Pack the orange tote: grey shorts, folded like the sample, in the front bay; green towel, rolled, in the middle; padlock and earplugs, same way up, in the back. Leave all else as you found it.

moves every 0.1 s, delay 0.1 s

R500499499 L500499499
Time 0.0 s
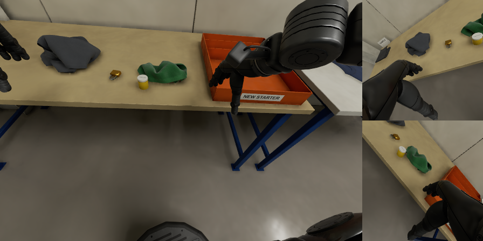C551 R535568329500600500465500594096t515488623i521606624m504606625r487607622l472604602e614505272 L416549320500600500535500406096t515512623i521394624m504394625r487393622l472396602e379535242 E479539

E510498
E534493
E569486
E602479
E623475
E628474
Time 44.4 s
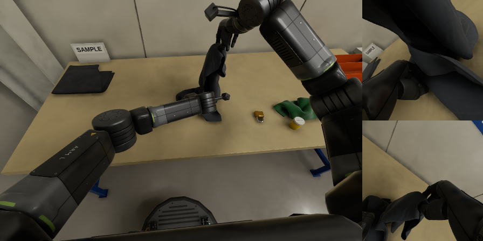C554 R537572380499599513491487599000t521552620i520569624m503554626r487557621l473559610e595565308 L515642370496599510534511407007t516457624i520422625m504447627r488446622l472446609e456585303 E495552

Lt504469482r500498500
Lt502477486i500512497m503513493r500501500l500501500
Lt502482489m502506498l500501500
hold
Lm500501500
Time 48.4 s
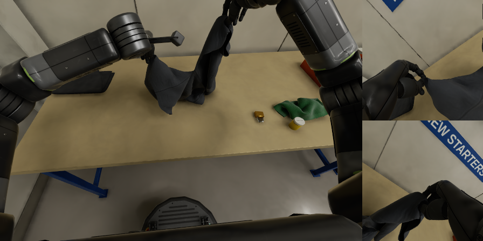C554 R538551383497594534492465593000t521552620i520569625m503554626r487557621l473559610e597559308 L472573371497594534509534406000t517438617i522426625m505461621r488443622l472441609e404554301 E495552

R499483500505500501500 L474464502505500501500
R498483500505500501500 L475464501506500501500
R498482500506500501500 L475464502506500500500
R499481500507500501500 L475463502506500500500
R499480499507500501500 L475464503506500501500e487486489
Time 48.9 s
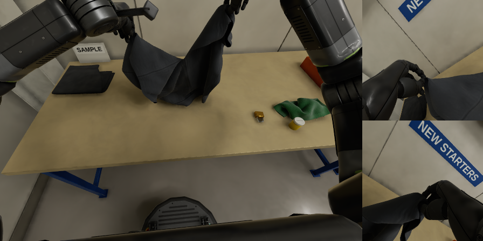C554 R537544384496590543492457590000t521553620i520569625m503554626r487557621l473559610e596557309 L459555373496590543508543410000t517438617i522426625m505461621r488443622l472441609e395548296 E495552

R499479500507500500500 L475463503507500501500
R498478500507500500500 L476464503507500501500
R498479500506500501500 L478466503506500500500r500501500
R499481500506501501500 L479468503506500500500
R499485500505501501500 L484475502505500500500
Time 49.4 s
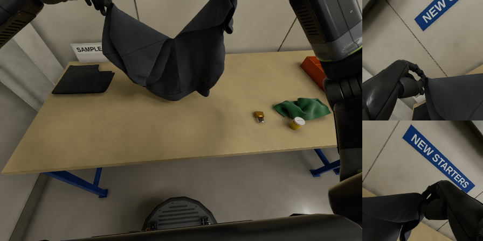C554 R537534385495585553492447584000t521553620i520569625m503554626r487557621l473559610e596555309 L447537376496585552508553415000t517437617i522426625m505461621r488443622l472441609e390542290 E495552

R499489499504500500500 L489481501504499500500
R500493499i500485496 L495489500
hold
L500499499
Rm501488494
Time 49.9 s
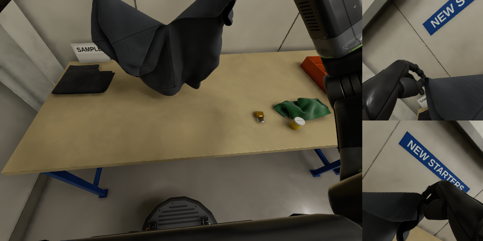C554 R536529385496582557492443582000t521553620i521570625m503553626r487557621l473559610e595554310 L442530377495582557508557418000t517437617i522426625m505461621r488444622l472441609e388541289 E495552

Lm500501500
hold
Rr500499500
hold
hold
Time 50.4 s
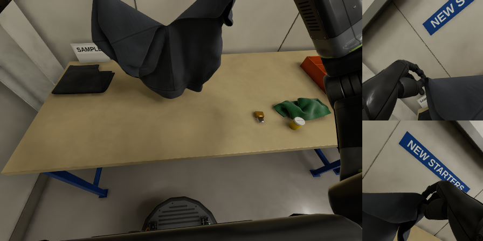C554 R536529385496582557492443582000t522554620i521570625m502550625r487557621l473559610e595554310 L442530377495582557508557418000t517437617i522426625m505461621r488444622l472441609e388541289 E495552

hold
hold
hold
hold
hold
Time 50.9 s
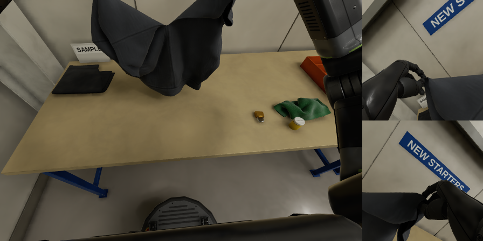C554 R536529385496582557492443582000t522554620i521570625m502550625r487556621l473559610e595554310 L442530377495582557508557418000t517437617i522426625m505461621r488444622l472441609e388541289 E495552

hold
hold
hold
hold
hold
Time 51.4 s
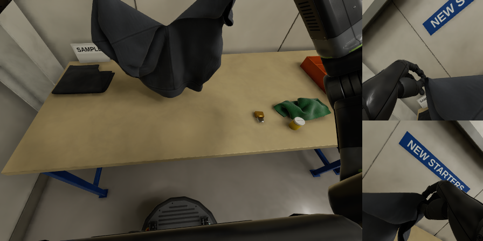C554 R536529385496582557492443582000t522554620i521570625m502550625r487556621l473559610e595554310 L442530377495582557508557418000t517437617i522426625m505461621r488444622l472441609e388541289 E495552

hold
hold
hold
hold
hold
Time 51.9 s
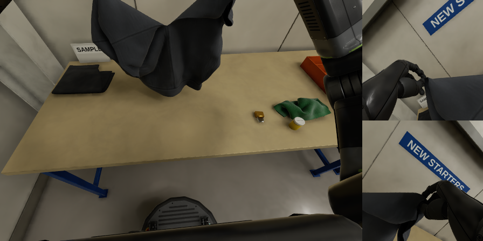C554 R536529385496582557492443582000t522554620i521570625m502550625r487556621l473559610e595554310 L442530377495582557508557418000t517437617i522426625m505461621r488444622l472441609e388541289 E495552

hold
hold
hold
hold
hold
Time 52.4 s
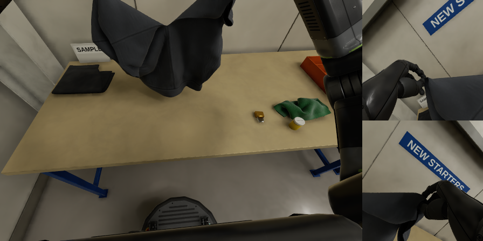C554 R536529385496582557492443582000t522554620i521570625m502550625r487556621l473559610e595554310 L442530377495582557508557418000t517437617i522426625m505461621r488444622l472441609e388541289 E495552

hold
hold
hold
hold
hold
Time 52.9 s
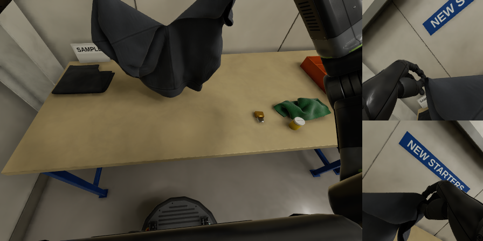C554 R536529385496582557492443582000t522554620i521570625m502550625r487556621l473559610e595554310 L442530377495582557508557418000t517437617i522426625m505461621r488444622l472441609e388541289 E495552

hold
hold
hold
hold
hold
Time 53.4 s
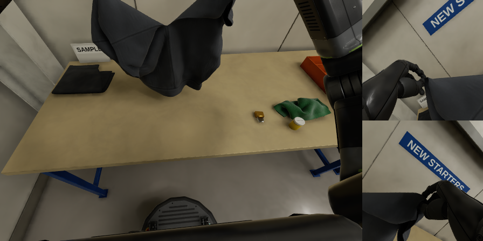C554 R536529385496582557492443582000t522554620i521570625m502550625r487556621l473559610e595554310 L442530377495582557508557418000t517437617i522426625m505461621r488444622l472441609e388541289 E495552

hold
hold
hold
hold
hold
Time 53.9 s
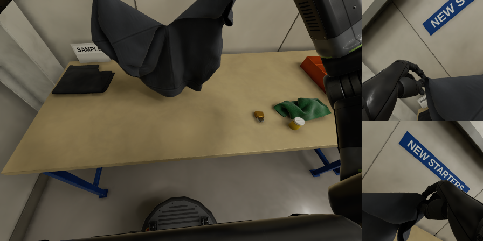C554 R536529385496582557492443582000t522554620i521570625m502550625r487556621l473559610e595554310 L442530377495582557508557418000t517437617i522426625m505461621r488444622l472441609e388541289 E495552

hold
hold
R502498493499500501500 L502498493
R503498486 L503498486499500500500
R506498478498500500500e510496494 L505498478498500500500
R507498472497500500500 L507498472497500500500
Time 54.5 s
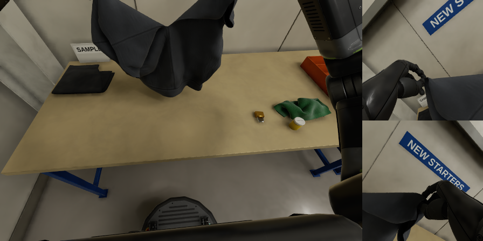C554 R537529382495583556493444582000t522554620i521570625m503550625r487556621l473559610e596554309 L442530374495583556508556418000t517437617i522426625m505461621r488444622l472441609e388541288 E495552

R509498468497500500500 L509498468497500500500e496492494
R509499466496500500500 L509498466497500500500
R510498466496500500500 L509498466496500500500
R509498466496500500500 L509499465495501500500
R510498466496500499500 L510499465495501500500
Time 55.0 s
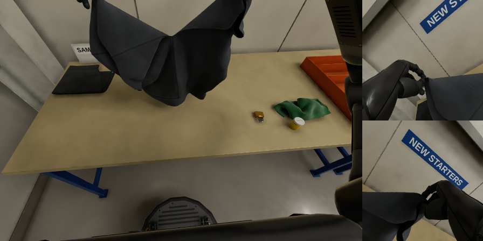C554 R541529366495586551493449585000t522554620i521570625m503550625r487556621l473559610e602553305 L447530358495586551508551415000t517437617i522426625m505461621r488444622l472441609e385538286 E495552

R510499465495500499500 L510498466496500500500
R511498465495500500500 L510498466496500500500
R510500467495500500500e515490487 L510500467495500500500e502489498
R508506474496500500500e518490484 L509505474496500500500
R506513483497500500500e516497485 L506511483497500500500
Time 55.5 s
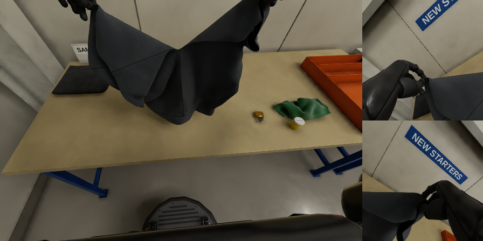C554 R546530349496589544492455589000t522554620i521570625m503550625r487556621l473559610e609550301 L452530341496589545507545411000t517437617i522426625m505461621r488444622l472441609e385534285 E495552

R503521497498500500500 L503520497
R500528509 L499528509
R498531516 L498531516499500500500
R497530518 L497531518
R498528518 L498529518
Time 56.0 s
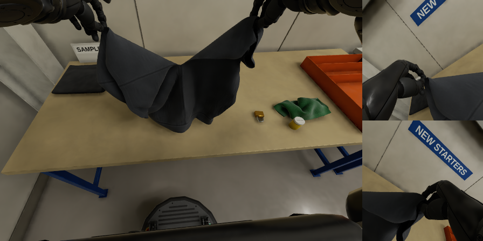C554 R547543351496591542492458590000t522554620i521570625m503550625r487556621l473559610e614554295 L453542343496591542507542410000t517437617i522426625m505461621r488444622l472441609e385538285 E495552

R498527519501500500500 L498527518502500500500
R498526520502500500500 L498526520
R497525521503500501500e498521498 L497525521503500500500e498515499
R497525522503500501500 L497525522503500500500e498515499
R497525523504500500500 L497524523504500500500e500515500
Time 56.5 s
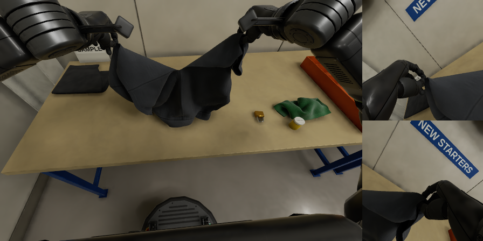C554 R546557362495590544492455589000t522554620i521570625m503550625r487556621l473559610e614563294 L452557354496589545507545411000t517437617i522426625m505461621r488444622l472441609e384548286 E495552

R498524523504500500500 L497525523504500500500e500516500
R498524523504500501500 L497524523504500500500
R498524523503500501500 L497524523503500500500
R497525523 L498524523502500500500
R497524523502500500500 L498525523502500500500
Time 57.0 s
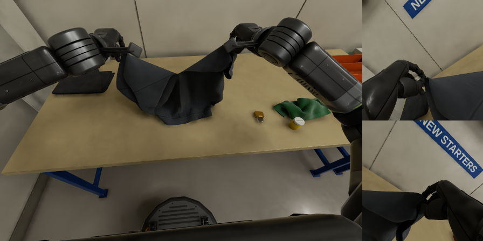C554 R545570375495587549492451587000t522554620i521570625m503550625r487556621l473559610e613572293 L450570367495587549507549413000t517437617i522426625m505461621r488444622l472441609e384556286 E495552

R498524522 L498525522
R498525522502500500500 L497525522
R498525522 L497525522501500500500
R497525522 L497526522502500500500e507511505
R498525522 L498525522
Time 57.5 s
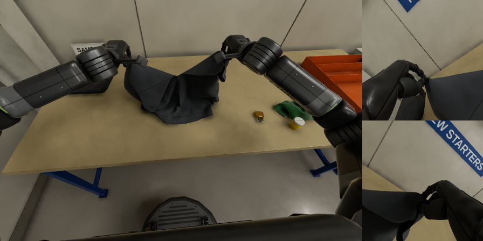C554 R544584387495586550492449586000t522554620i521570625m503550625r487556621l473559610e608578294 L449584379495586551507551414000t517437617i522426625m505461621r488444622l472441609e387563288 E495552

R498525521501500500500e490509504 L498525522
R498524521e489508504 L498524521
R497525522e487510505 L497525521501500500500
R497526522501500501500e485511506 L498525522
R498525523e485510506 L498526523501500500500
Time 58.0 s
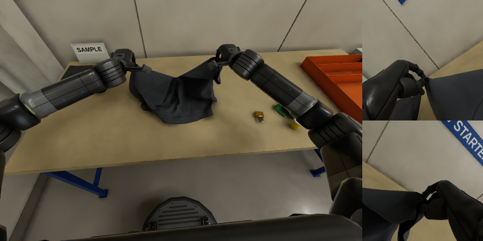C554 R543597399495586551492449586000t522554620i521570625m503550625r487556621l473559610e602583297 L448597390495585552507552415000t517437617i522426625m505461621r488444622l472441609e392569291 E495552

R498524523502500500500e483509507 L498524523
R498525522e482509508 L497525522502500500500
R497524522e480509508 L497524522
R498524522502501501500e479508508 L497525522
R498523523 L498524523502500500500
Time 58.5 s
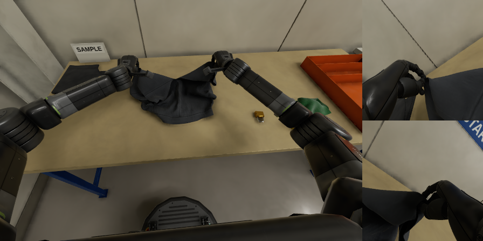C554 R542611411495585552492447585000t522554620i521570625m503550625r487556621l473559610e594588300 L447611403495585553507553416000t517437617i522426625m505461621r488444622l472441609e400575294 E495552

R498525523502500500500 L498524523
R497524523502500500500 L498524523502500500500
R497524523502500500500 L497524523502499500500
R497523524502500500500 L497524523502499500500
R498521522502500500500 L498521522502500500500
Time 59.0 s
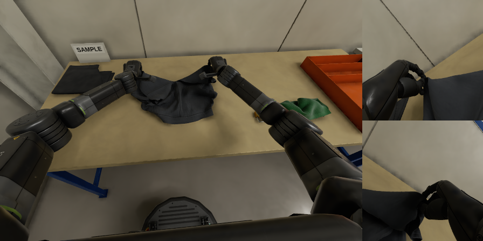C554 R541624424494584555493445583000t522554620i521570625m503550625r487556621l473559610e581591305 L446624415495583555507555417000t517437617i522426625m505461621r488444622l472441609e412581299 E495552

R498519519502501500500 L498519520503500501500
R499515515502501500500 L498514515
R499510510 L499511509
R500505504501500500500 L499505504
hold
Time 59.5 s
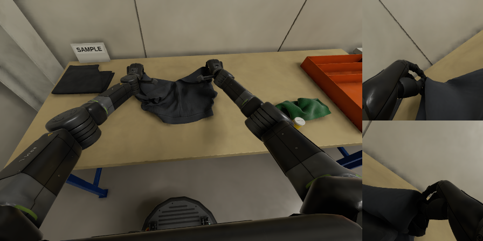C554 R540633432495582557493443582000t522554620i521570625m503550625r487556621l473559610e563588311 L445633424495582557507557418000t517437617i522426625m505461621r488444622l472441609e430584303 E495552

hold
hold
hold
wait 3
R500497498 L501497498
hold
